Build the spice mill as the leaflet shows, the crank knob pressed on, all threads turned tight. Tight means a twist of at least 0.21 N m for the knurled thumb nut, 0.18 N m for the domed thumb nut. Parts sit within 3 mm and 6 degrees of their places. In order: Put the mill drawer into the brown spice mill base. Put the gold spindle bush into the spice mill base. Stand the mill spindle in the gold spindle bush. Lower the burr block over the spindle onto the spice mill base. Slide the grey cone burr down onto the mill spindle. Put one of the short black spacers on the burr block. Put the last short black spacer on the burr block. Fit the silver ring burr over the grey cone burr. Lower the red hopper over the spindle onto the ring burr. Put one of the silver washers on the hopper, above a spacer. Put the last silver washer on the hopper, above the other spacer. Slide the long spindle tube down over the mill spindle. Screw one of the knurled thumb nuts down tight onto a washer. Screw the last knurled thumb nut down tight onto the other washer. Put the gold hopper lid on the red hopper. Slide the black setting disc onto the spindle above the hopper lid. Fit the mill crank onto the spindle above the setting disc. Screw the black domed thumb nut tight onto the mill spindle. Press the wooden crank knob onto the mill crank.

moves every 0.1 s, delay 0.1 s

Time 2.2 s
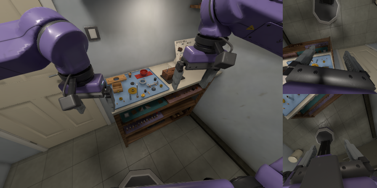C546 R543556315500600500600500508094e609530271 L462568297500600500400500492094e391527256 E496546

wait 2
L499501503501499501500
L498503507503497502500
L497505512506494503500
L495507517509491504500
L493509522512489504500
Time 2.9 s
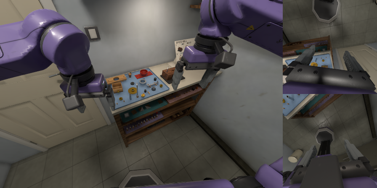C546 R543556315500600500600500508094e609530271 L462569299498600503401498489094e391526256 E496546

L492510528516487505500
L490510532519486505500
L490508537522484505500
L490506540525484504500
